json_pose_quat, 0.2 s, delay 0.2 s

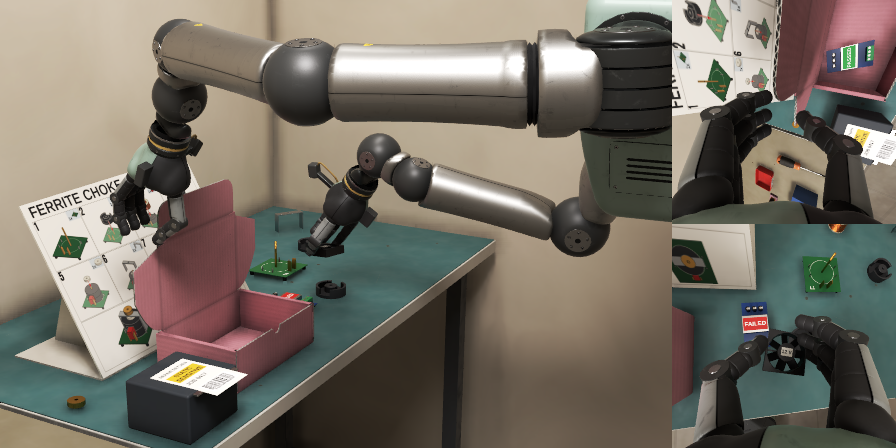R 675 -298 964, 58 -20 -79, -8 -98 19, 33, tips 0 -27 144, 23 21 146, 0 24 146, -23 31 148. L 780 100 1087, 39 -15 -91, -92 5 -40, 28, tips 0 23 145, 23 -22 147, 0 -22 147, -23 -22 147. Base. Camera -77 1341 1530, 39 -88 -28, -92 -40 0
{"right": {"position": [0.675, -0.298, 0.964], "rotation": [0.104, 0.946, -0.009, 0.306], "gripper": 0.033, "thumb": [0.000, -0.027, 0.144], "index": [0.023, 0.021, 0.146], "middle": [0.000, 0.024, 0.146], "ring": [-0.023, 0.031, 0.148]}, "left": {"position": [0.780, 0.100, 1.087], "rotation": [0.094, -0.663, 0.718, -0.189], "gripper": 0.028, "thumb": [0.000, 0.023, 0.145], "index": [0.023, -0.022, 0.147], "middle": [0.000, -0.022, 0.147], "ring": [-0.023, -0.022, 0.147]}, "base": [0.000, 0.000, 0.000]}

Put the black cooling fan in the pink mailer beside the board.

{"right": {"position": [0.678, -0.195, 0.975], "rotation": [0.107, 0.946, -0.018, 0.304], "gripper": 0.018, "thumb": [0.000, -0.019, 0.142], "index": [0.023, 0.022, 0.146], "middle": [0.000, 0.023, 0.146], "ring": [-0.023, 0.019, 0.144]}, "left": {"gripper": 0.027}}
